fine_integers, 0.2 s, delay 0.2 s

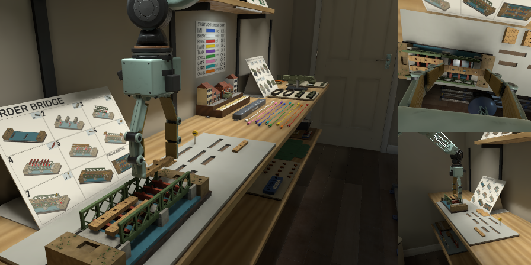R 899 409 141, -1 2 -100, -1 -100 -2, 128. Camera 490 1019 430, 42 -86 -29, -90 -44 0
89931,40945,14148,-31231,138,176,12825

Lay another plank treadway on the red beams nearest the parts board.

90368,42661,11714,-31048,137,-3,12546
